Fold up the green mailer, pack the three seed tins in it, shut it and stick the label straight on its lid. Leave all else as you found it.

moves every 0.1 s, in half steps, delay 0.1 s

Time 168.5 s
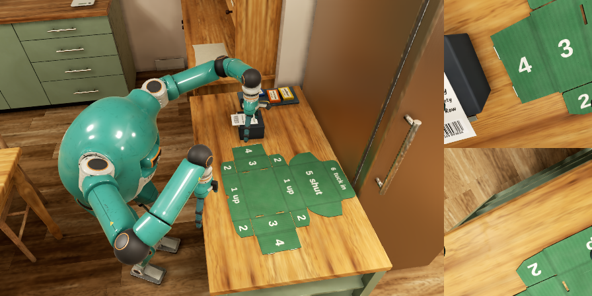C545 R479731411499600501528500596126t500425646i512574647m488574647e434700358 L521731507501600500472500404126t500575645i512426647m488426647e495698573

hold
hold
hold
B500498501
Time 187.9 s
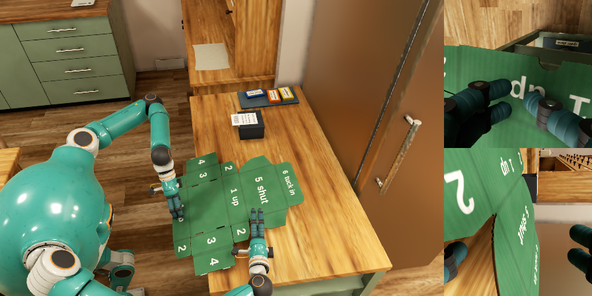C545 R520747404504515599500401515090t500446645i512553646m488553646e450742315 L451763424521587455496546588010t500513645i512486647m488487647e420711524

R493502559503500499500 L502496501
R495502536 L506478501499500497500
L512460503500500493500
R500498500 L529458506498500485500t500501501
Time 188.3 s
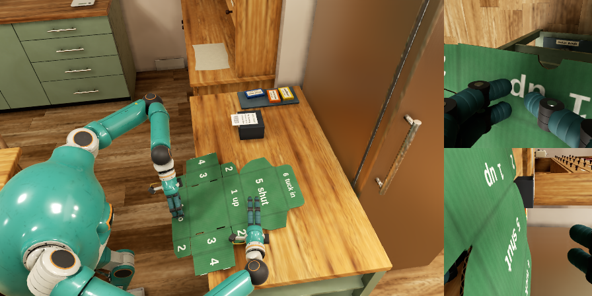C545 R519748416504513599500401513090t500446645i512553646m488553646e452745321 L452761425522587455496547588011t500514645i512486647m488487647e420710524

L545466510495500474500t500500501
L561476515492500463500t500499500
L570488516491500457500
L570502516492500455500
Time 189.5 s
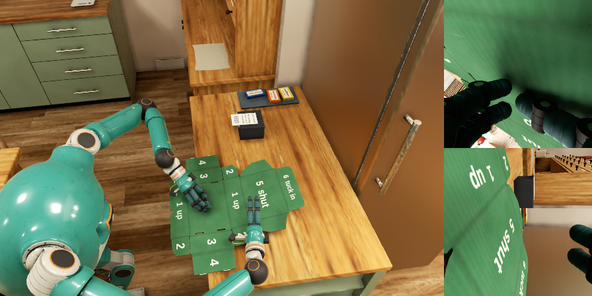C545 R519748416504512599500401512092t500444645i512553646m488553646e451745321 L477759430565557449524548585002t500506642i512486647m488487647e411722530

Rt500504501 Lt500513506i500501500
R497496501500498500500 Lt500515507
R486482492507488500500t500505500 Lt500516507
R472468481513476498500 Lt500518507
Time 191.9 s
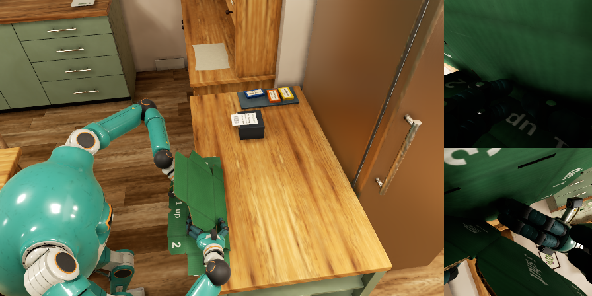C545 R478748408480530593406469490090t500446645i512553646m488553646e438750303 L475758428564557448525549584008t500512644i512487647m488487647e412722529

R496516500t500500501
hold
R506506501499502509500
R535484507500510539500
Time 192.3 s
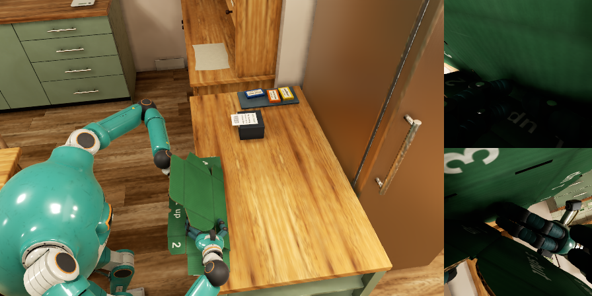C545 R477749407480530593405469490090t500446645i512553646m488553646e438751302 L475758428564557448525548584008t500512644i512487647m488487647e412722529

R565464513499520572500e535476528 L511526509502498508500
R581462513500526586500e538472530 L513524510500496523500
R586468507501528589500e534476529 L514522508498496538500e521462492
R587482494499524588500t500501500e529478526 L515522506496496546500
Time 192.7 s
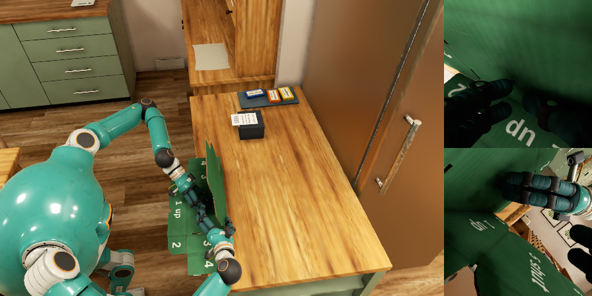C545 R488743409481522596427432501091t500445646i512553646m488553646e443747307 L476758428561560448522550583008t500512644i512487647m488487647e413720529

R586494477498522585500e524474522 L515522506495496548500t500530507
R580504448495518571500e516474507 L515522506496498546500
R569508420492512556500e513470498 L513520505497498547500
R554510402493506535500e507470488 L511520504497498547500t500529507
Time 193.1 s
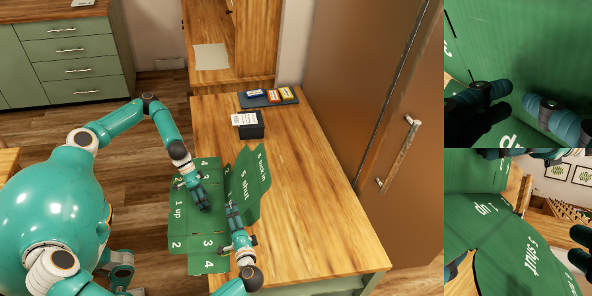C545 R505740404485513598480403510090t500446646i512553646m488553646e449742312 L477758429540573445505558581008t500512644i512487647m488487647e417711526

R540506401494504518500e505470484 L510520503495498544500
R522506436496502507500 L505522503497500528500t500528506
R508500479497500501500 Lt500527506
L499522502
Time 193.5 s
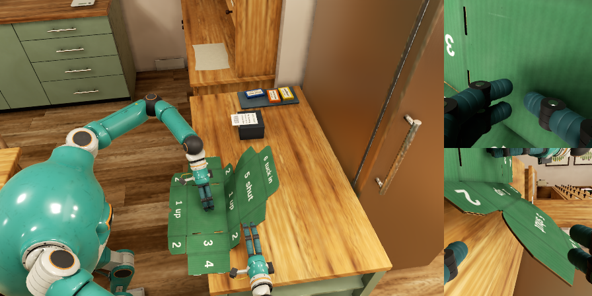C545 R514742385486515598498401515090t500446646i512553646m488553646e450736309 L479758429519579442488560579010t500514645i512487647m488487647e422710522

R502502501 Lt500526506
hold
Lt500525506
R504504500
R506506501 Lt500524505
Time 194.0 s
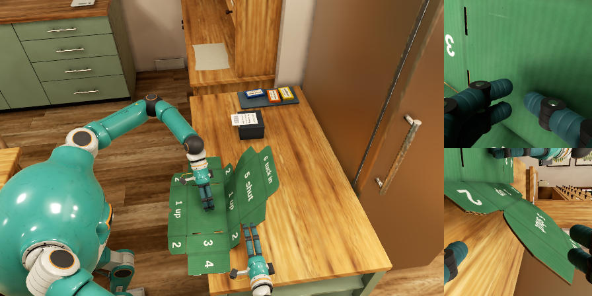C545 R514742385486516598497401515090t500446646i512553646m488553646e450736309 L479758429519580442488560579009t500514645i512487647m488487647e422711522

hold
Lt500523505
hold
Lt500523506
R484504495497502501500t500508500i500491500m500491500 Lt500522506
R450508486495508501500t500512500i500487500m500487500
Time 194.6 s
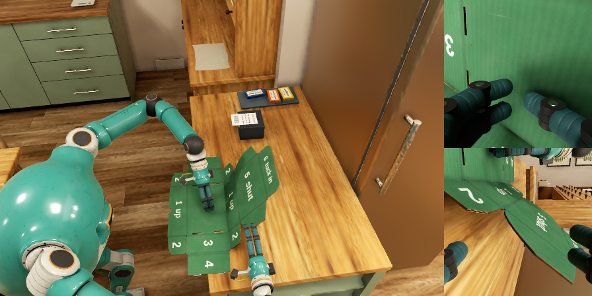C545 R514742385486516598497401515090t500446646i512553646m488553646e450736310 L479758429519580443488560579009t500513644i512487647m488487647e422711522

R423512480493512500500i500487500m500487500
R405516476493514500500t500507499i500488500m500488500e410524405 Lt500522506
R388516473491514499500t500504500i500488500m500488500
R374518477494510499500t500504500i500489500m500489500
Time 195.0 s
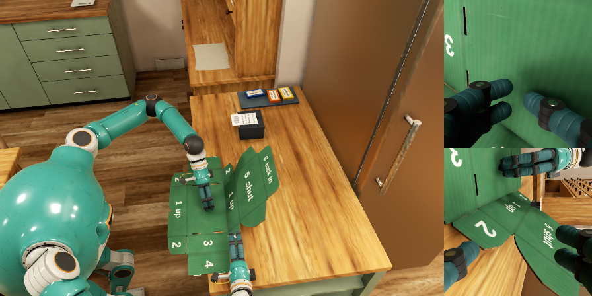C545 R500744381494521598499402521065t500457646i512539646m488539646e436740293 L479758429519580443488560579009t500513644i512487647m488487647e422711522

R371516486500504500500t500509500i500495500m500495500 Lt500522506
R367520493i500499500m500499500e397488439 Lt500521506
R368520496503498502500t500507499i500495499m500495499e396486448
R378534497511498502500t500502500i500497500m500498500e397518469
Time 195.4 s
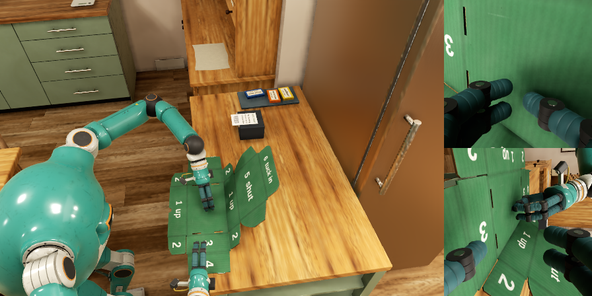C545 R472748377501523597500403523048t500465645i512531646m488530646e412738275 L479758429519580443488560579009t500513644i512487647m488487647e422711522

R393560499521498501500t500504500i500497500m500497500e392562494
R422570514525500501500t500513497i500491498m500491498e411582517 Lt500521506
R456562539521504501500t500502500i500499500m500499500
R480544565512508500500t500499501i500502501m500502501 Lt500520505
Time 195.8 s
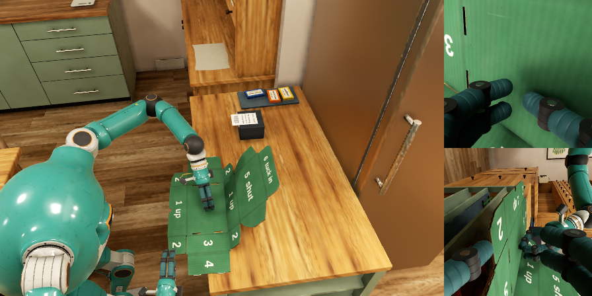C545 R449758377501511599500401511038t500472645i512526646m488526646e391748273 L479758429519580443488560579008t500513645i512487647m488487647e422711522

R490518580504508500500
R493502586499508502500e549510515
R495498587495508501500m500501500e571492510
R498484571490508501500e589458499
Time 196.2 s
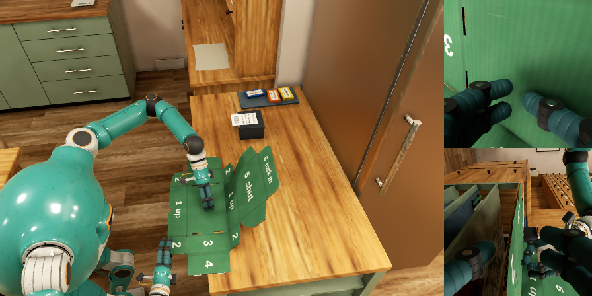C545 R445763393507505600500400505040t500471646i512527647m488527647e393757279 L479758429519580443488560579008t500512644i512487647m488487647e422711522

R502458540486504501500e607400480
R509446517480500502500e614352477
R520446510476498505500e602346493
R532448509473496503500t500503499e578376509
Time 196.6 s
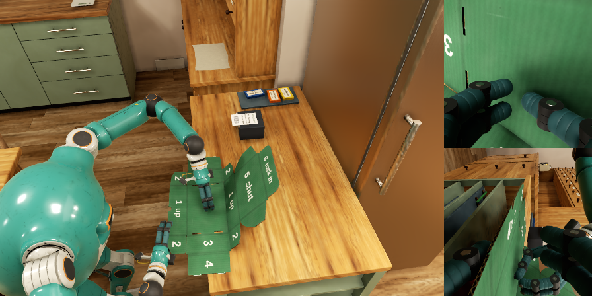C545 R445755404509515598501401515043t500468646i512528647m488528647e415738276 L479758429519580443488560579008t500512644i512487647m488487647e422711522

R544452512468494502500t500506499e562418521
R556460515464494502500t500507499e561448534
R565474516462494501500t500508499e564470545
R567488517463494499500e564482549
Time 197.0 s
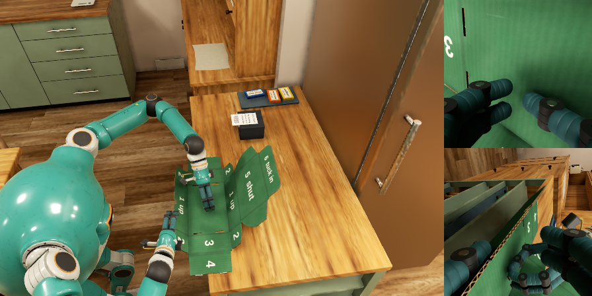C545 R452746406504537593503407537043t500468646i512528647m488528647e430718280 L479758429519580443488560579008t500512644i512487647m488487647e422711522

R557500513470496499500t500505499
R547510511478496498500 Lt500520506
R542516508484496500500
R535514507488498500500
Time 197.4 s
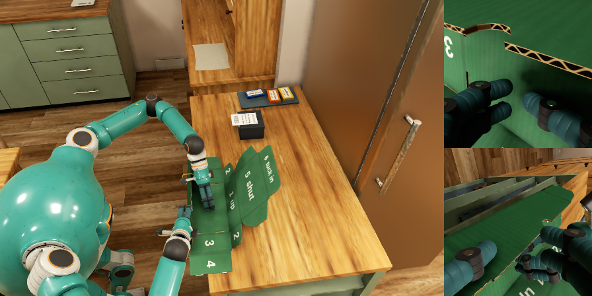C545 R463746409501557582501418557038t500473645i512528647m488528647e440715289 L479758429519580443488560579008t500512644i512487647m488487647e422711522

R521510503
R511508502497500498500t500498501
Rt500497501
R504504500t500495502
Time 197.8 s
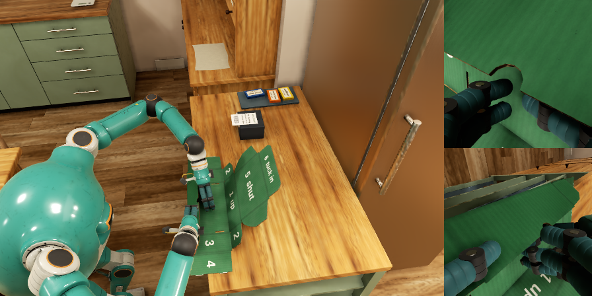C545 R467748410500561579500421561035t500476644i512528647m488528647e443716292 L479758429519580443488560579008t500512644i512487647m488487647e422711522

Rt500498501i500499500m500499500
R493496496502502504500t500500501i500498500m500498500
R476484493506506506500t500505499i500494499m500494499
R465472484508512514500t500511497i500490498m500490498
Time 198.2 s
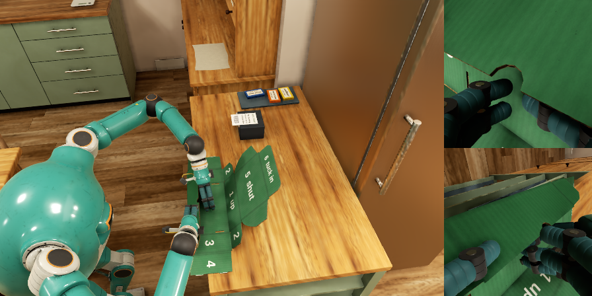C545 R466747410500561579501421561034t500476645i512527647m488527647e443716292 L479758429519580443488560579008t500512644i512487647m488487647e422711522

R465466477510520527500t500511496i500490497m500490497
R490468459510530546500t500494502i500501501m500501501
R529474436508540561500t500489503
R555482423506544571500t500490503
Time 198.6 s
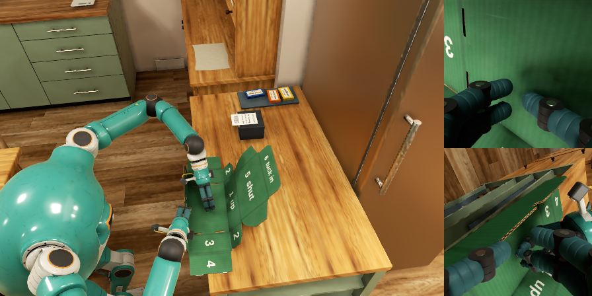C545 R461740404502556583526420553017t500484643i512518645m488518645e436710284 L479758429519580443488560579008t500512644i512487647m488487647e422711522

R564490424507546574500i500503500
R567504438508546572500t500499500e479490485
R570520449505544573500t500501500e498498499
R573530455505542573500t500501500
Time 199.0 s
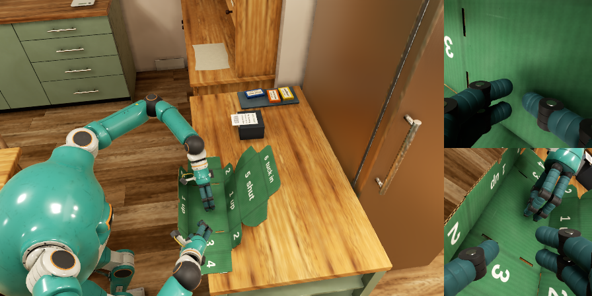C545 R474738388501552585579447531032t500474646i512524647m488523647e428706279 L479758429519580443488560579008t500512644i512487647m488487647e422711522

R575532456507544574500
R573540467506544576500
R573540478504544575500
R573548502504544575500
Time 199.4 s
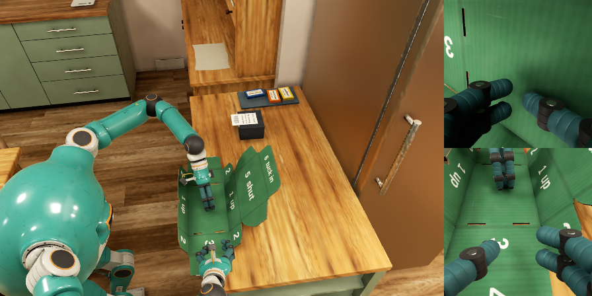C545 R489745379500549587600498500032t500475646i512524646m488523647e431710281 L479758429519580443488560579008t500512644i512487647m488487647e422710522

R572554524505542573500e553532548
R554544527504532556500e542520539
R525520513
R506504501500504504500
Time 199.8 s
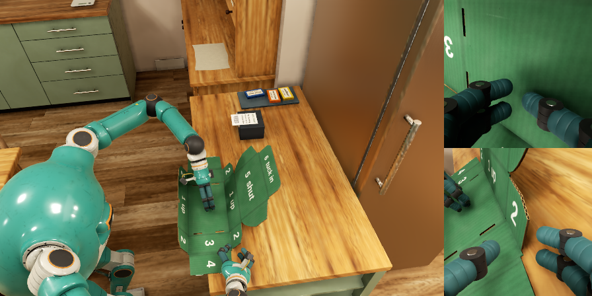C545 R503755382501547589584548474032t500475646i512524646m488523647e441717289 L479758429519580443488560579008t500512644i512487647m488487647e422711522

Lt500521506
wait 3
R500500500
hold
hold
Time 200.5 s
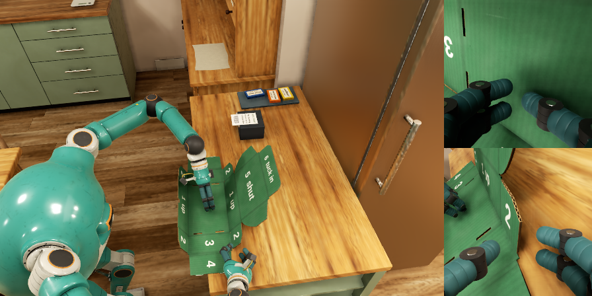C545 R504755382501547588583549473032t500475646i512524646m488523647e441717290 L479758429519580443488560579008t500512644i512487647m488487647e422711522

R501500505
R510502529500504507500 Lt500521505
R516504556499508513500
R510502569
R499500572501502503500
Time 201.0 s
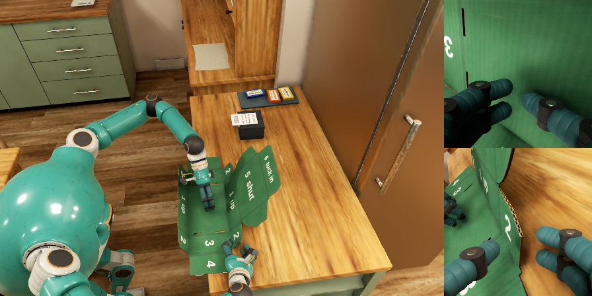C545 R505755388501547588579553470032t500475646i512524646m488523647e444717293 L479758429519580443488560579008t500512644i512487647m488487647e422711522

R492498568 Lt500522506
R491498562
R491496558e520492528
R489498554499498497500e519492527
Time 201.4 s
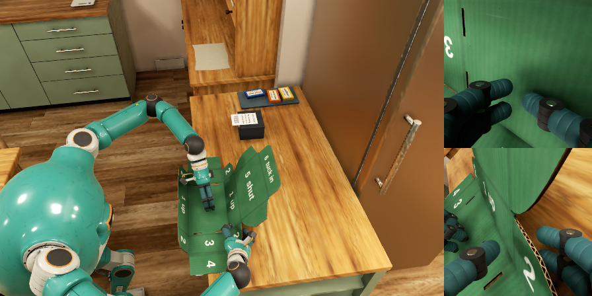C545 R504755403502547588578554470032t500475646i512524646m488523647e449718300 L479758429519580443488560579008t500512644i512487647m488487647e422711522

R486496531499490478500e507498511
R482498510498478460500e496506495
R483498497499472451500e491510488
R486502496498472448500e489514487
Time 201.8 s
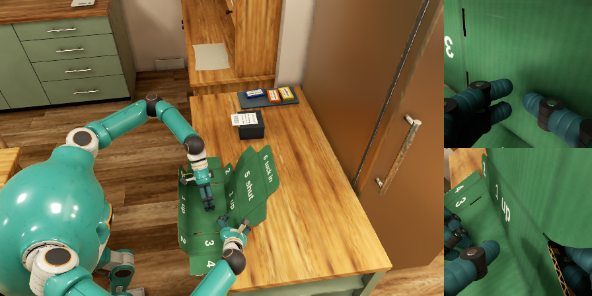C545 R501754410502547588588541477032t500475646i512524646m488524647e451718302 L479758429519580443488560579008t500512644i512487647m488487647e422711522

R489504496498472448500e490514489
R491504495498472448500i500499500
R491506495498472448500i500498500 Lt500521506
R491508495498472448500
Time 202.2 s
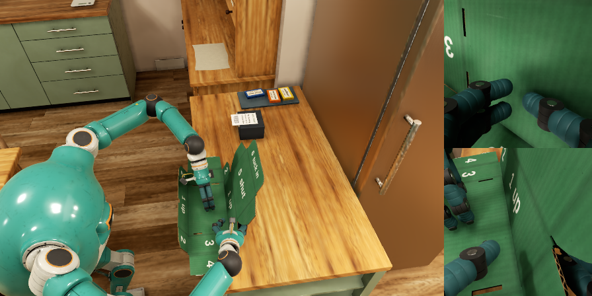C545 R498754409502547588600504496032t500475646i512526647m488524647e449721300 L479758429519580443488560579008t500512644i512487647m488487647e422711522

R493506496498472448500i500497500
R496508495499472451500i500496500
R499512495499476455500
R500516496499480462500e497514498
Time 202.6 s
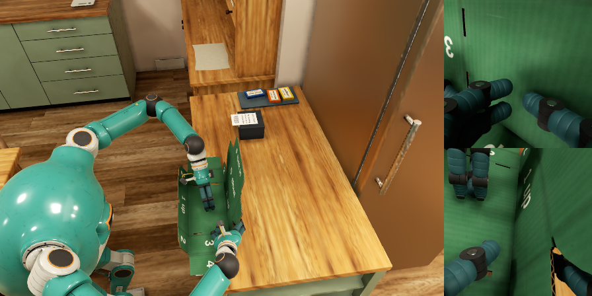C545 R496755408502547588592466517033t500475646i512526647m488524647e447725299 L479758429519580443488560579008t500512644i512487647m488487647e422711522

R501522498499488478500i500495499e497512501
R501530498e498514503
R502522501t500499500i500494498e499510502
Re499508502
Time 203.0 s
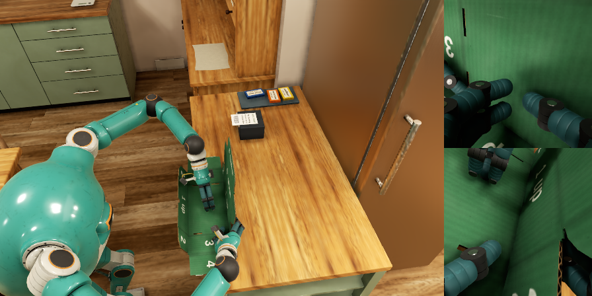C545 R496758407502547588583449525030t500477645i512526647m488524647e446728299 L479758429519580443488560579009t500513645i512487647m488487647e422711522

Rt500495502i500494498
Rt500494502
Rt500493503 L495518501
Rt500492503 L495500501
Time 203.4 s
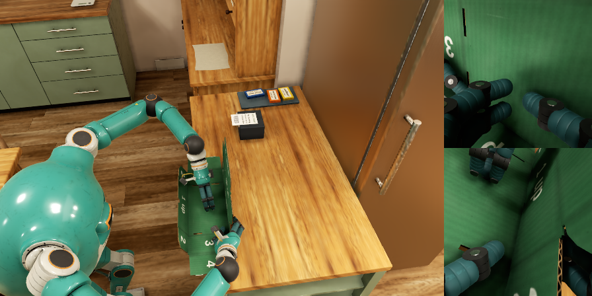C545 R496759408501546589583450525028t500479644i512524647m488524647e446729299 L479758429520579443488560579008t500513645i512487647m488487647e422711522

Rt500491503i500495499 L494480510t500520505
R503518499498500499500t500490503 L490474552495508504500
Ri500495499 L486478594490516506500t500510502
Rt500489503 L486478617486518503500t500501500
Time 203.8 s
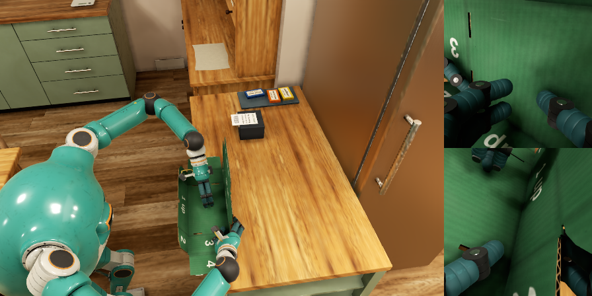C545 R496759407501546589583450525028t500479645i512524647m488524647e446729299 L478754433517579442489560579024t500528649i512487647m488487647e419709525

Rt500488503 L489480617487518502500t500487497
L500488617492512502500t500484496e449490530
Rt500487503 L511494618t500487497e462488521
Rt500487503 L518498615t500493498e473490514
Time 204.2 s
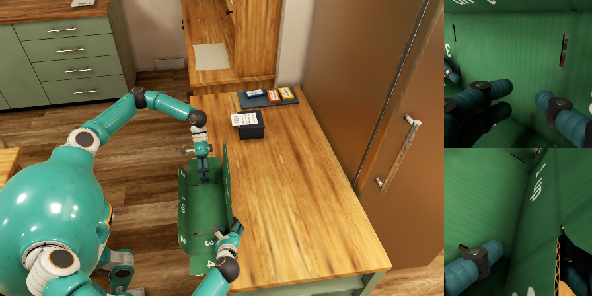C545 R496759407501546589583450525028t500478645i512524647m488524647e446729299 L476751459508574434496567574017t500521647i512487647m488487647e405709534

Rt500486503 L525504610500502500500
L549510594
Rt500485503 L574516567501500503500
L588520529499500509500
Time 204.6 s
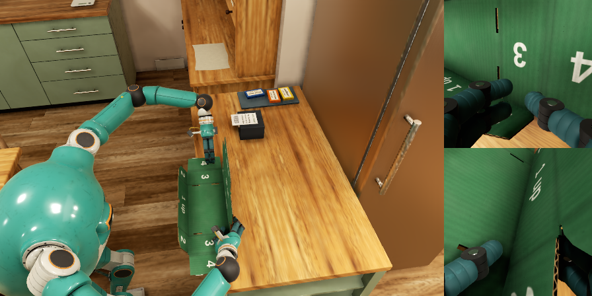C545 R496759407501546589583450525029t500478645i512523647m488524647e446729299 L482751482508574433497567574010t500515646i512487647m488487647e403709535

Rt500484503i500497499 L591524496501500514500
L569520466501500514500
Rt500484503 L533510445e540500463
Rt500484503i500498499 L491504448503498499500
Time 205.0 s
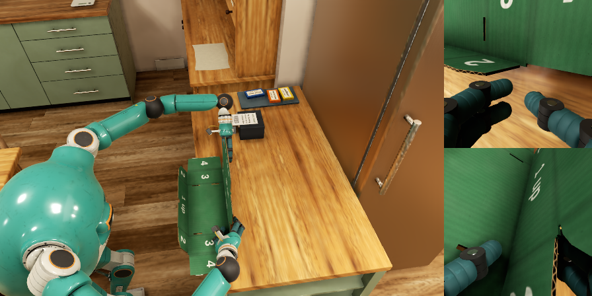C545 R497758407501546589583450525029t500477645i512523646m488524647e446729299 L498755483501574432492567573010t500514646i512487647m488487647e422714522

Rt500483503 L451500473503494495500
Ri500499499 L431500487501488491500
L430500477502480485500
Ri500501501 L438500459505476480500
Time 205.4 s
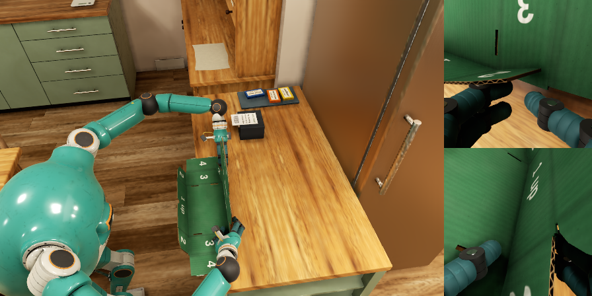C545 R497758407501546589583450525030t500476645i512522646m488524647e446729299 L491755476507575434490567574010t500514646i512487647m488487647e413713530

Ri500502501 L452502439506474478500
Ri500502501 L472504425506474478500i500499500e462466517
L495504423507472476500
Ri500501500 L516498430507474476500
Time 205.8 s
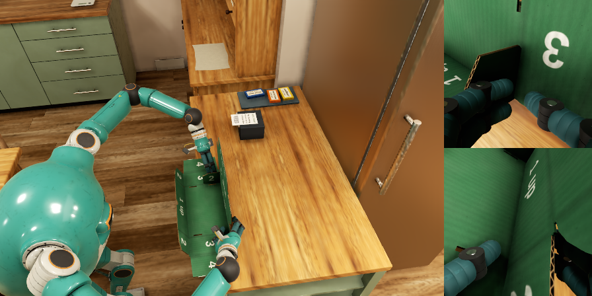C545 R497758407501546589583449525030t500476645i512523646m488524647e446729299 L481755465531575441486565575010t500514646i512488646m488487647e398706538

L530498441502482485500e539500481
L537498461500490493500m500497501
L525502482m500496501
L504498500500500500500
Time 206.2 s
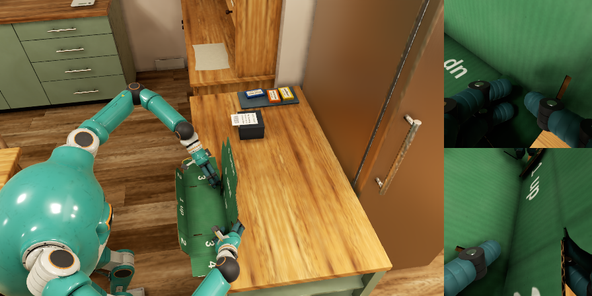C545 R497758407501546589583450525032t500476645i512525647m488524647e446729299 L486755453548571449484565575009t500514646i512487647m488490646e404705535

L483488520501502503500m500495502
Ri500497500 L472476535500506504500
Rt500485502i500497499 L479462539498510508500
L477454535495514509500
